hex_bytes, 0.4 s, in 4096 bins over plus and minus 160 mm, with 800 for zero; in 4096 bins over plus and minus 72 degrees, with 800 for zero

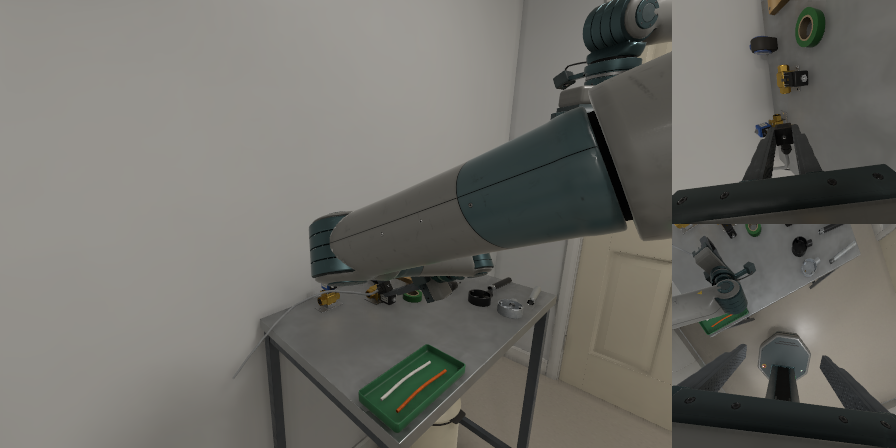R 443 78 536, 0 100 0, 100 0 6, 128. L 129 366 773, -60 53 61, 38 85 -37, 27. Camera 1326, -1 24 97, 100 2 0

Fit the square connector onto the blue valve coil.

80080080080080080000072A6BE9DA99D84881FFF9
